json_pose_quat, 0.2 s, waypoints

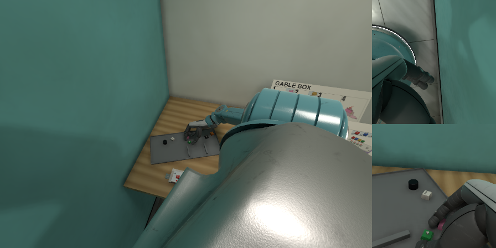R 321 -495 22, 3 57 -82, 100 -6 0, 15, tips 15 26 125, 15 68 126, 6 43 74. L 220 241 -21, 80 -56 -24, 21 -12 97, 96, tips 15 12 123, 21 -106 124, 4 -106 125. Base. Head -58 48. Camera 77 -67 695, 36 -57 -74, -85 -53 0
{"right": {"position": [0.321, -0.495, 0.022], "rotation": [0.207, -0.695, -0.653, -0.218], "gripper": 0.015, "thumb": [0.015, 0.026, 0.125], "index": [0.015, 0.068, 0.126], "middle": [0.006, 0.043, 0.074]}, "left": {"position": [0.220, 0.241, -0.021], "rotation": [0.551, 0.693, 0.372, 0.279], "gripper": 0.096, "thumb": [0.015, 0.012, 0.123], "index": [0.021, -0.106, 0.124], "middle": [0.004, -0.106, 0.125]}, "base": [0.000, 0.000, 0.000], "head": [-1.012, 0.836]}

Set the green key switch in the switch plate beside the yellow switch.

{"right": {"position": [0.321, -0.494, 0.019], "rotation": [0.206, -0.695, -0.654, -0.218]}, "left": {"position": [0.220, 0.240, -0.021]}, "head": [-1.009, 0.836]}
